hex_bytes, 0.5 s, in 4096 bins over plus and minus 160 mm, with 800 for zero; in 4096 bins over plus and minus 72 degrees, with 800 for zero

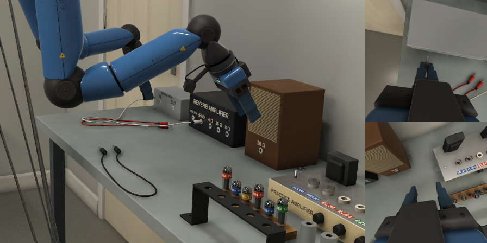R 167 344 1375, 51 84 18, 34 0 -94, 50. L -102 472 2066, 30 94 16, 48 0 -88, 9. Base. Camera 1392, 1 26 96, 100 -4 0

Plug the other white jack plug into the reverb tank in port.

80080080080080080077E8A77FE8E58037D0801FF5800800800
